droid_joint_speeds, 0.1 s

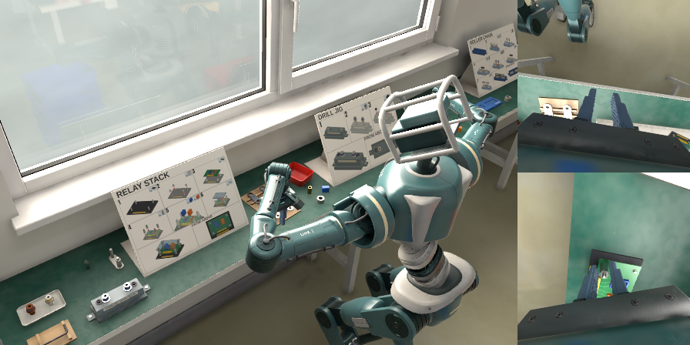R joints 83 77 -88 56 -88 85 -136, 414 -649 44, 1 1 -100, 90 43 1, 21. L joints 124 84 -113 134 100 -96 46, 301 321 131, -1 1 -100, 6 100 0, 28. Torso joints 271. Base. Camera -583 1051 1229, 64 -47 -61, -60 -80 0

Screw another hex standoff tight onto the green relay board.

[-0.01, 0.00, 0.00, -0.02, 0.01, -0.01, -0.06, 1.00, 0.00, 0.00, 0.00, 0.00, 0.00, 0.00, 0.00, 0.75, 0.000, 0.000, 0.000, 0.00]
